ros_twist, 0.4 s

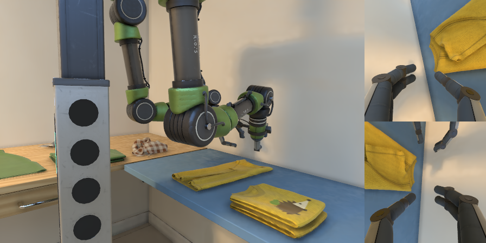R 558 -24 949, 69 49 -53, 47 24 85, 36, tips 0 -27 145, 12 26 147, -12 26 146. L 580 139 918, 67 -40 -63, -62 17 -77, 36, tips 0 27 145, 12 -26 147, -12 -26 146. Base. Camera -178 -701 1133, 48 87 -12, 88 -48 2

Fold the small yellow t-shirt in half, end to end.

right_twist: {linear: {x: 0.017, y: 0.017, z: -0.012}, angular: {x: -0.31, y: -0.19, z: 0.59}}
right_gripper: {position: 0.037}
right_thumb: {thumb_x: 0.000, thumb_y: 0.000, thumb_z: 0.000}
right_index: {index_x: 0.000, index_y: 0.000, index_z: 0.000}
right_middle: {middle_x: 0.000, middle_y: 0.000, middle_z: 0.000}
left_twist: {linear: {x: -0.010, y: -0.007, z: -0.004}, angular: {x: 0.32, y: -0.20, z: -0.59}}
left_gripper: {position: 0.036}
left_thumb: {thumb_x: 0.000, thumb_y: 0.000, thumb_z: 0.000}
left_index: {index_x: 0.000, index_y: 0.000, index_z: 0.000}
left_middle: {middle_x: 0.000, middle_y: 0.000, middle_z: 0.000}
cmd_vel: {linear: {x: 0.000, y: 0.000}, angular: {z: 0.000}}
